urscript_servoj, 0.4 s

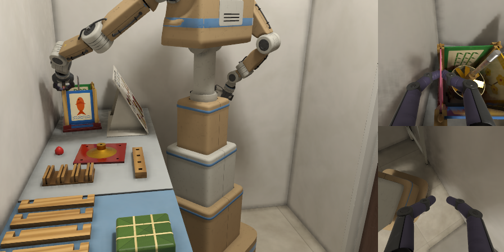R joints -44 3 10 95 -11 -26 78, 122 -333 791, 41 -1 -91, 25 -96 12, 21, tips 0 -19 146, 0 19 147. L joints 38 33 -30 44 -42 1 115, 577 343 970, 65 -41 -64, -54 -84 -1, 0, tips 0 7 145, 0 -7 146. Torso joints 709. Base. Camera -850 1271 1341, 56 -76 -32, -80 -60 2
servoj([-0.7752, 0.0463, 0.1732, 1.6576, -0.1907, -0.4596, 1.3564]) # right
rq_move(212) # right
set_thumb([0.000, -0.019, 0.146]) # right
set_index([0.000, 0.019, 0.147]) # right
servoj([0.6592, 0.5759, -0.5195, 0.7604, -0.7276, 0.0122, 2.0018]) # left
rq_move(255) # left
set_thumb([0.000, 0.007, 0.145]) # left
set_index([0.000, -0.007, 0.146]) # left
set_torso([0.709])
set_base([0.000, 0.000, 0.0000])

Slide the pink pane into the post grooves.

rq_move(213) # right
set_index([0.000, 0.019, 0.146]) # right
servoj([0.6583, 0.5766, -0.5183, 0.7647, -0.7278, 0.0082, 2.0045]) # left
set_thumb([0.000, 0.008, 0.146]) # left
set_index([0.000, -0.008, 0.146]) # left
set_base([0.000, 0.000, -0.0001])
